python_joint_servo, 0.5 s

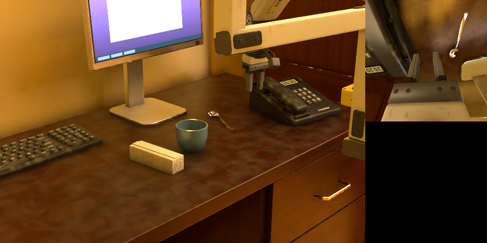R joints 24 68 64 1 45 -10, 644 -240 851, 4 -1 -100, 25 97 0, 26. Camera -350 1005 1352, 67 -65 -36, -70 -72 -1
arm.servo_j([0.425, 1.192, 1.119, 0.009, 0.789, -0.177])
arm.gripper.move(0.026)

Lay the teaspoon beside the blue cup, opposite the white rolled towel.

arm.servo_j([0.267, 1.348, 0.990, -0.004, 0.715, 0.071])
